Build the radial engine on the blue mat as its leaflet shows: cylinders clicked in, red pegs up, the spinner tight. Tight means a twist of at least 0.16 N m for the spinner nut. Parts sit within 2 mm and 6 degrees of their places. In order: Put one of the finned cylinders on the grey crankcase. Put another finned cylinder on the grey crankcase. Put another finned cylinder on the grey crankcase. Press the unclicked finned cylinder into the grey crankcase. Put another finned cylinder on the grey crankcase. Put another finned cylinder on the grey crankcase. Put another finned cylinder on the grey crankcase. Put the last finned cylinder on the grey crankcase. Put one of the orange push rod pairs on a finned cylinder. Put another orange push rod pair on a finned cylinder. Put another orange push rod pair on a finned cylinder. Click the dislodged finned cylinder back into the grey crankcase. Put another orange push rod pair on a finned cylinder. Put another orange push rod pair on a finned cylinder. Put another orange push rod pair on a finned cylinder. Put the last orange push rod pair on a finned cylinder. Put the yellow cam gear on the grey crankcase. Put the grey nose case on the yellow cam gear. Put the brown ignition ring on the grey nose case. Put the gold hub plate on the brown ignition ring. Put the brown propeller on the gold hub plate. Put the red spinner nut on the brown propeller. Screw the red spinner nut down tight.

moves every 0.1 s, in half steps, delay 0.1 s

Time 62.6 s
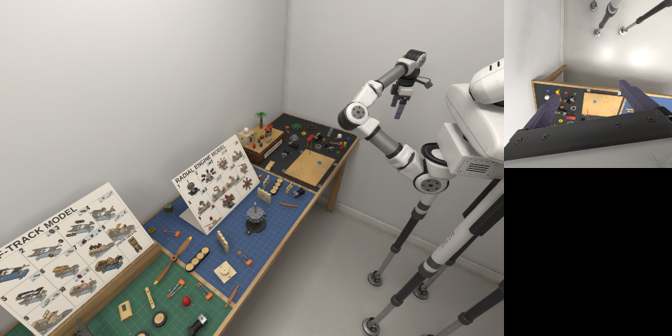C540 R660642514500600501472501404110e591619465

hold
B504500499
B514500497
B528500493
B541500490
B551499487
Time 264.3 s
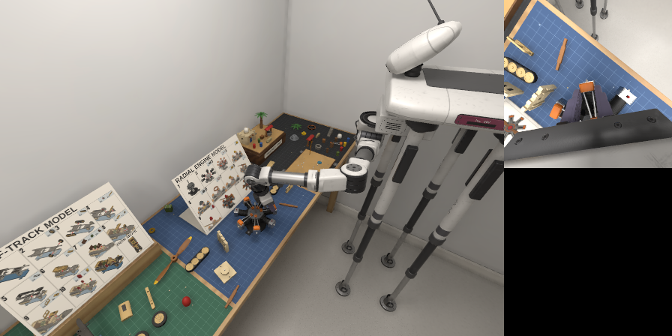C540 R514715436532594508526500404025e583652414

hold
hold
hold
R500490500
R500472500
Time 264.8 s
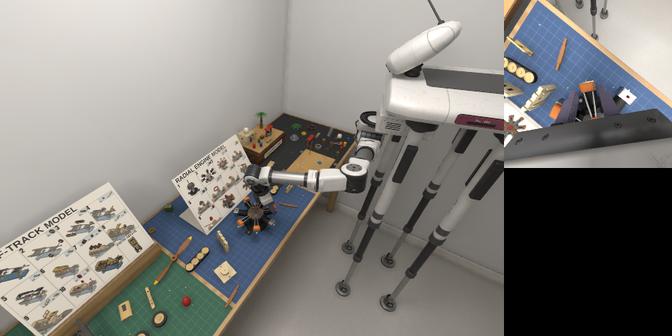C540 R514713436532594508526500403037e583651415

R499462520500486500523
R497464554500460503500
R494480586501434504500
R491500610500414506500
R489514623500406506500e514486495
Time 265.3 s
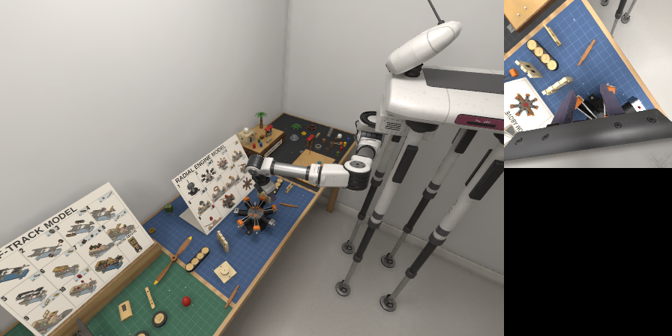C540 R512708457520595523572502430060e585648414

R488518624500402506500
R488518621500402506500
R488518618498404507500
R488518613497408505500
R489518604498414504500
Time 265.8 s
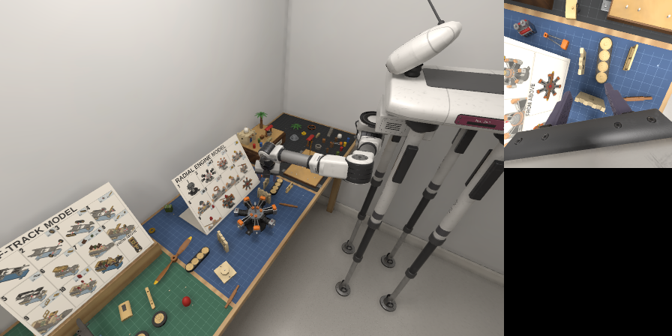C540 R509713485493596527600506503060e584638417

R490516597497418503500
R492514590497422503500e447464555
R493512582497430503500e444506542
R494510559499448501500e453530526
R497506535499468501500e470528514
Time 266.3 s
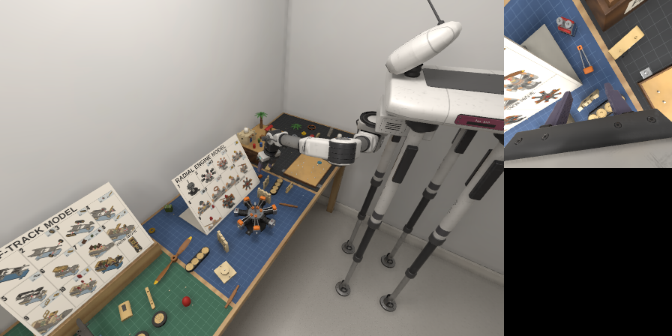C540 R507716508477596515578509562060e571633429

R499502514499484501500e486518505
R500500506500494500500
hold
hold
hold
hold
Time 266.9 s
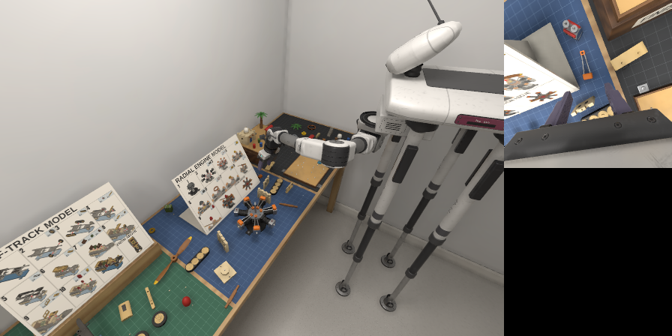C540 R507717510476596513573509568060e569636430

hold
R500500500500500500494
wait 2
R500500500500500500494
hold
R500500500500500500494
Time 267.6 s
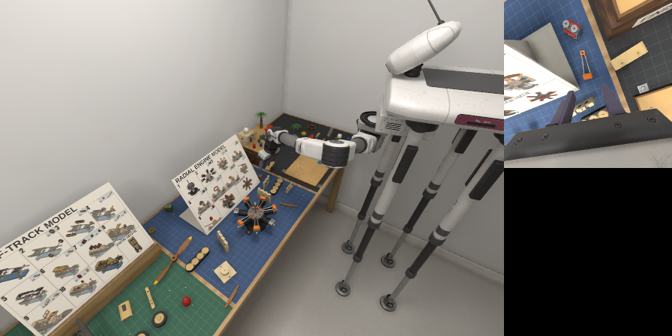C540 R507717510476596513573509568048e569636430

hold
R500500500500500500494
hold
R500500500500500500497
R497510500
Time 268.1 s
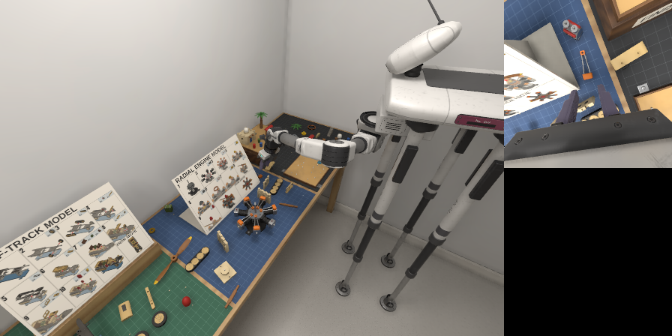C540 R507717510476596513573509568033e569636430

R493526504501500499500
R488540508504502499500
R487550509
R488550508500500500500
R490546507
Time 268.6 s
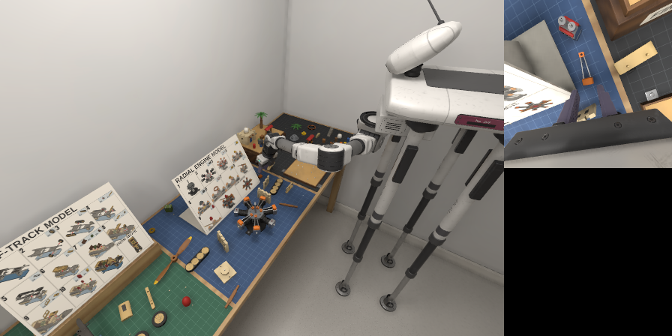C540 R504728512477596515573508568033e564642432

R491538505
R491534505
R494528505
R494524505
R496518504
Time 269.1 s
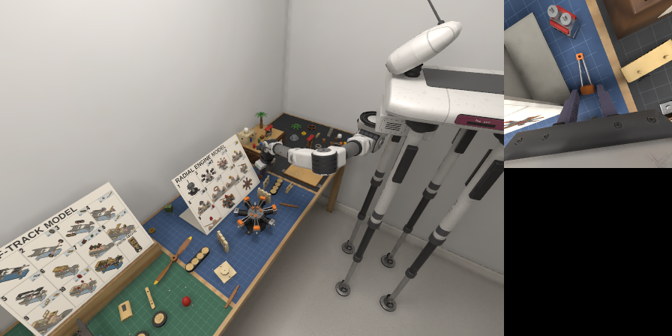C540 R502736513477596515573508568033e561648434

hold
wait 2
R500500500500500500494
hold
hold
R500500500500500500494
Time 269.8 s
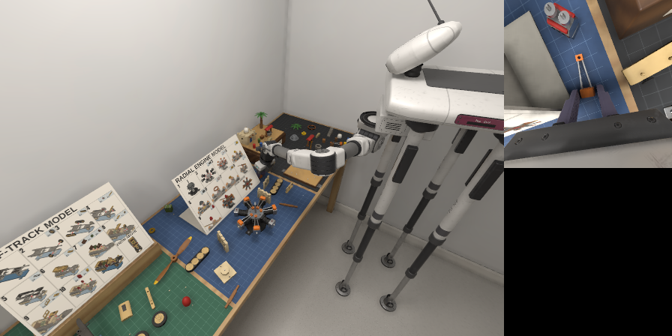C540 R502737513477596514573508568027e561648434

hold
R501500499500500500494
hold
R499500499
R500492497
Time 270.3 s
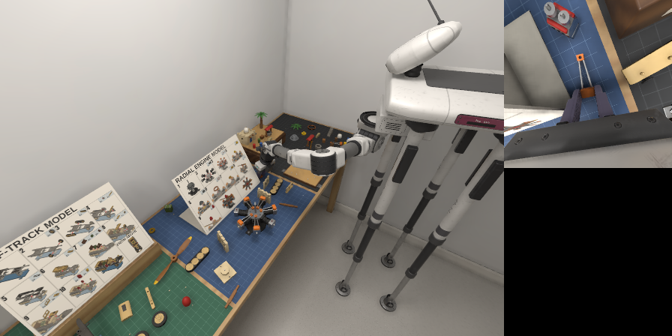C540 R502737513477596515573508568026e561648434

R504474496
R512446492
R519414485
R526402466
R532412439501498499500
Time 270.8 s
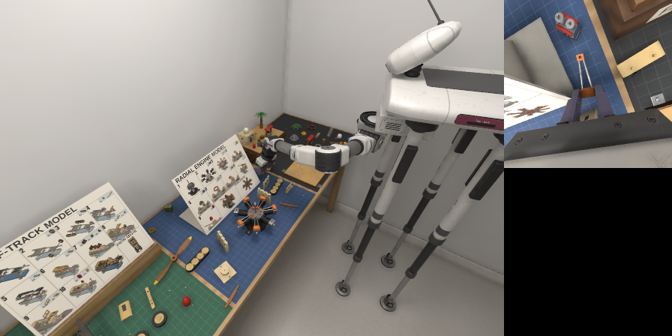C540 R505723510476596514573508568026e568638429

R534430415501494499500e584488435
R537446400501494499500e593510430
R536456393501494499500e600506437
R533460390500492497500e599498449
R529466388500492497500e597498459
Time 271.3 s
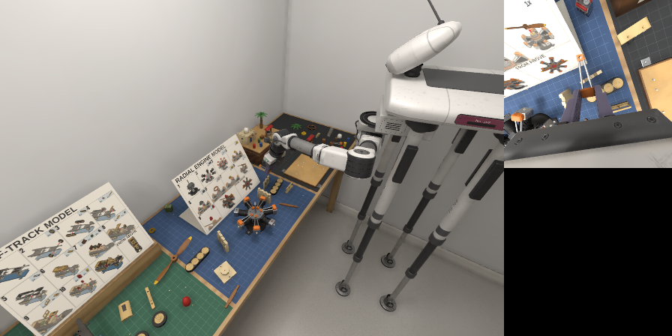C540 R515706486476596514570506571026e594636413

R523474385503494497500
R512482382501494499500
R502490380501492499500
R494502379500492497500
R485510382501492499500
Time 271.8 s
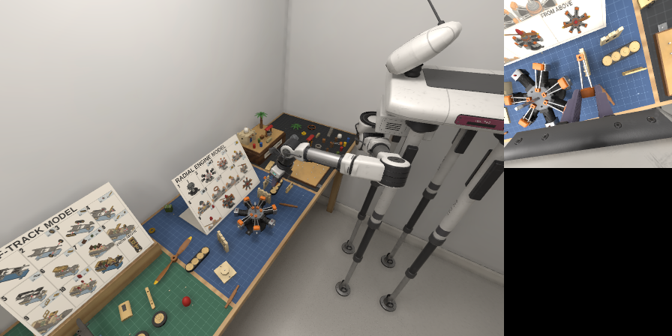C540 R518701454477596514565504576026e614640406

R481516383501492499500
R477518384501494499500
R477524394501494499500
R482532417
R487534447499496499500
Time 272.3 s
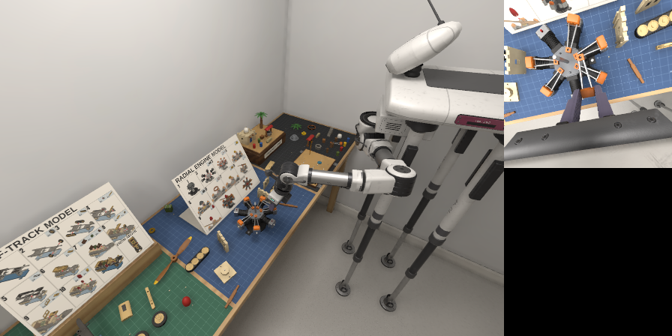C540 R513706423477596515560502580026e616648404

R496532477
R499522496
hold
R499502501
hold
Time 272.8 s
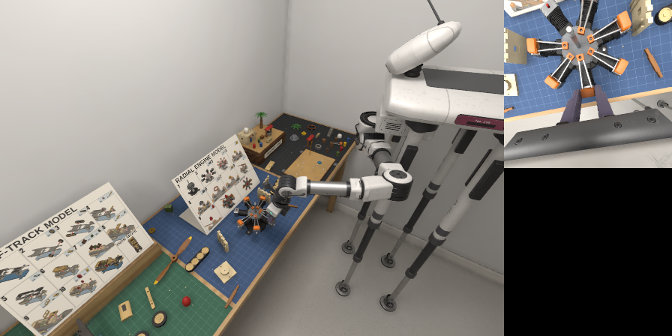C540 R512711418478597514559502581026e615650403

hold
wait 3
R501504499501500501500
R503508500503498500500
R503508500
R500506500
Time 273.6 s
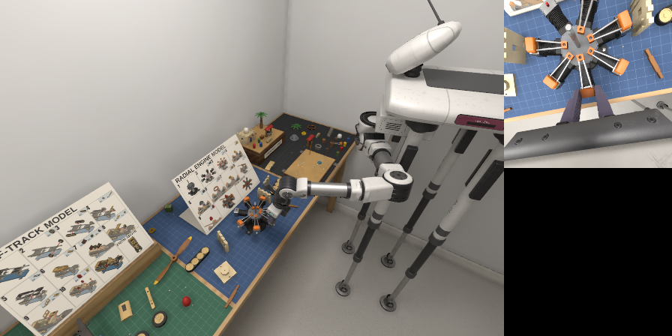C540 R513713419478596515558501581026e616651403

hold
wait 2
R501500499
R501502499
R500504500
R500504500
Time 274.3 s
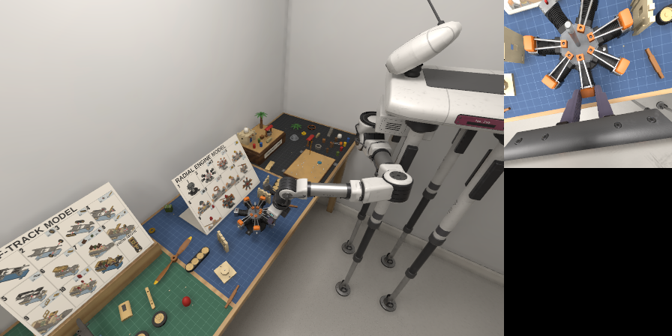C540 R513714418478596515558501581026e616652403

hold
hold
hold
R500502500
R500504500
R500504500
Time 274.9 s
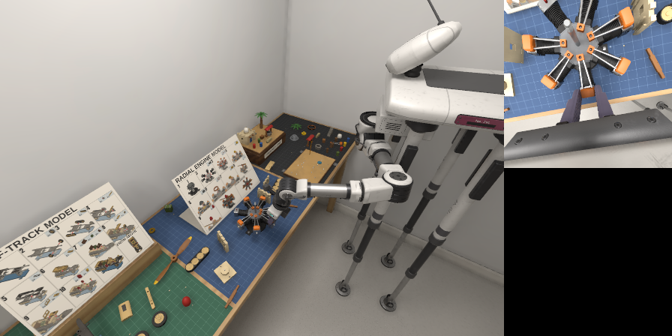C540 R513714418478596515558501581026e616652403

R500504500
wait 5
R500500500500500500512
hold
hold
hold
hold
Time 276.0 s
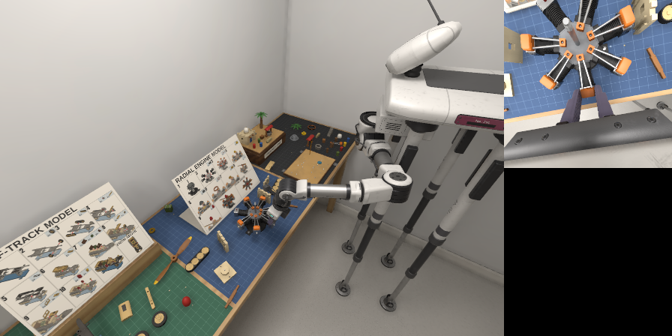C540 R513715418478596515558501581029e616652403

hold
R500490500
R500472500
R510458518500508500528
R528454555499522499500
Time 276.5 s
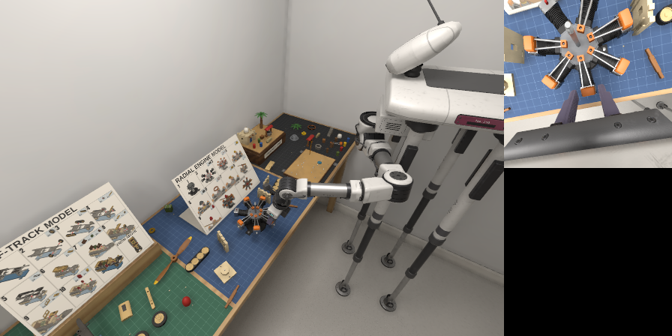C540 R513711419478596515559501581044e616650403

R545464586497534497500
R554482605497542497500
R558494612497546497500
R560498615496548498500
R560498615496548498500
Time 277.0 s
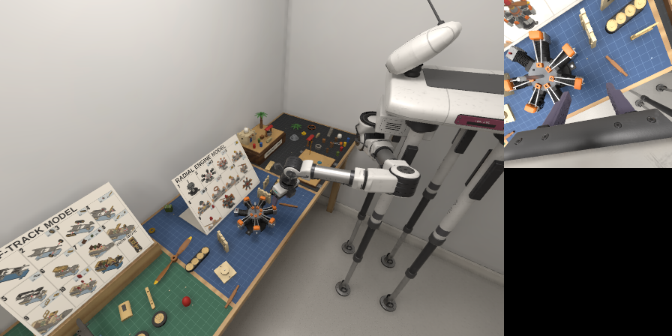C540 R526705444486597519583501555066e619645404

R560498612496546496500
R559498614496546496500
R559496614496546498500
R559498614496546498500
R558498612496546498500
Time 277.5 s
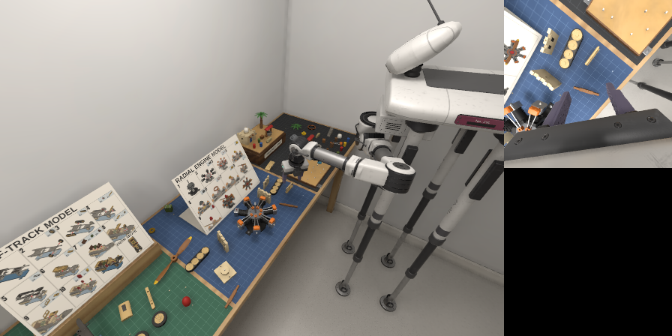C540 R544704478497598517599501511066e610642406

R558498612496546498500
R559498611497546500500
R559498611497546500500
R558498612497546500500
R555498612496546501500
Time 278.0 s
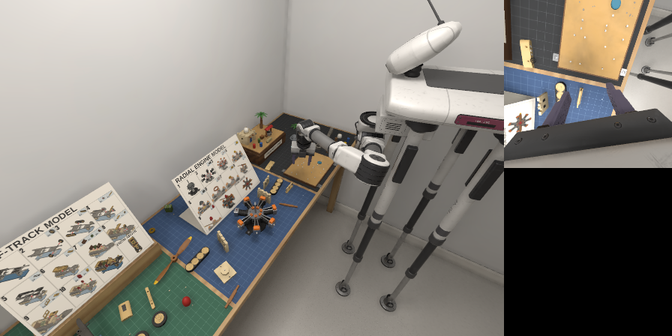C540 R558704506504599513596500472066e586637416

R556498611496546501500
R558498612496546501500
R558498612499546501500e386506621
R556498611499546501500e394518633
R558500609497546503500e411504650
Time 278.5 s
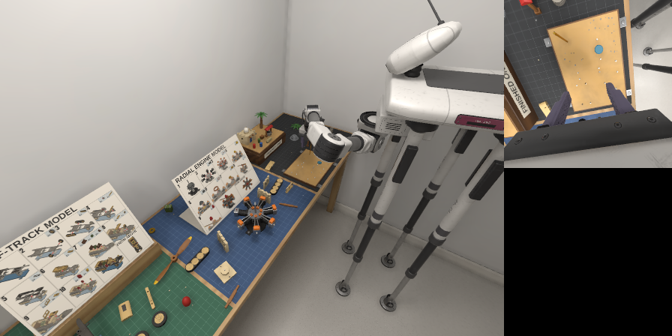C540 R574703537506600507575500434066e555635447

R567504604497548503500
R577508600497548503500
R583512592499550501500
R590518586500550503500
R598524573500548503500
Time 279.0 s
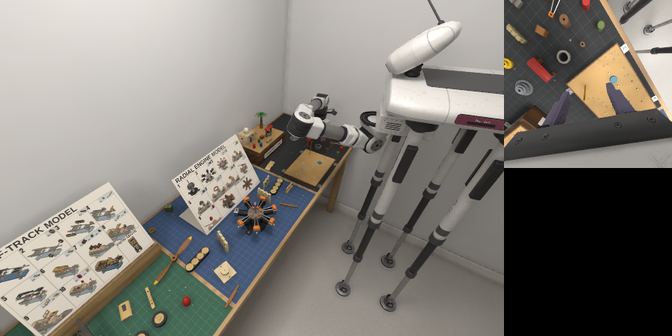C540 R593705564506600501538498408066e543634491

R604528562498548504500
R607530557501548504500
R611532551501546504500
R604532544500544503500
R594530539501538501500
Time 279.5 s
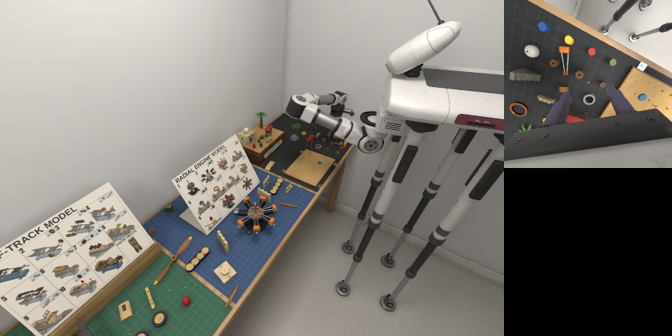C540 R624714581500600498491498400066e552636531

R572522529501530501500
R547514520501520501500
R525508510500510500500
R510502505
R501500501
